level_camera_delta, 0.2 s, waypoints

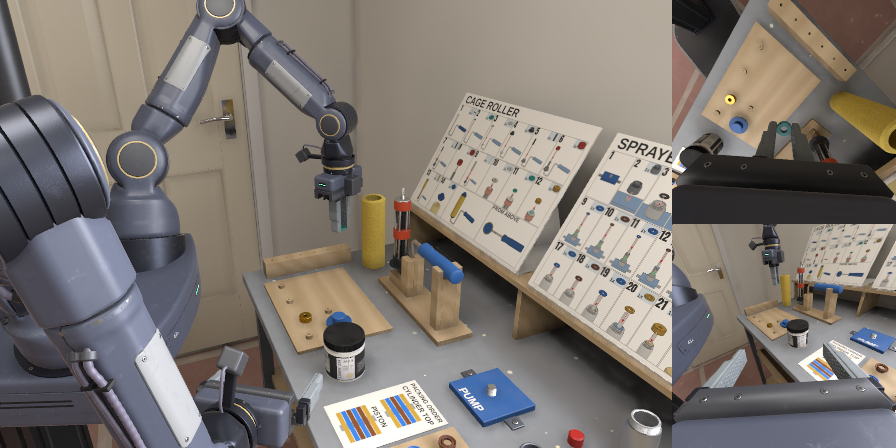R -99 470 561, 24 26 94, 97 0 -25, 110. L -5 452 1029, 0 100 -1, 58 0 81, 20. Base. Camera 1424, -1 40 92, 100 3 0

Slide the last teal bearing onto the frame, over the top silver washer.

R500500500 L537465507501486500492
